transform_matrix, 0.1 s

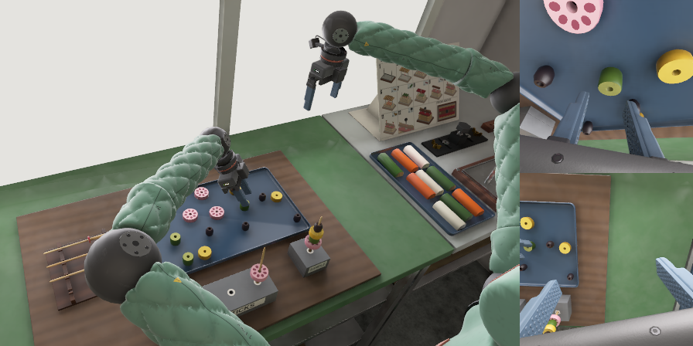R 762 -337 1198, 0 0 -100, 0 -100 0, 110. L 772 -86 940, -39 -31 -87, 63 -78 0, 41. Base. Camera 208 533 1809, 48 -56 -67, -68 -72 12
right matrix: 1.000 0.000 -0.002 0.762 0.000 -1.000 0.000 -0.337 -0.002 0.000 -1.000 1.198; gripper: 0.110
left matrix: 0.672 0.629 -0.391 0.772 0.544 -0.778 -0.315 -0.086 -0.502 -0.001 -0.865 0.940; gripper: 0.041
base: 0.000 0.000 0.000

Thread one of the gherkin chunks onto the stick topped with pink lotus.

right matrix: 1.000 0.000 -0.002 0.762 0.000 -1.000 0.001 -0.337 -0.002 -0.001 -1.000 1.197
left matrix: 0.673 0.630 -0.388 0.771 0.545 -0.777 -0.315 -0.086 -0.500 0.000 -0.866 0.938
